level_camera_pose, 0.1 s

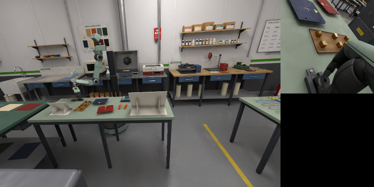R -963 673 1627, 1 100 -2, 61 -2 -80, 11, tips 20 35 148, 21 75 150, 8 54 76, -14 51 68. Base. Camera 730, -2 38 93, 100 6 0
R259668657501600498561498420011t500500500i500500500m500500500r500500500 B500500500

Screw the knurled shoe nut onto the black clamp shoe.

R259669657500600498561498420000t501515496i502484495r500499501
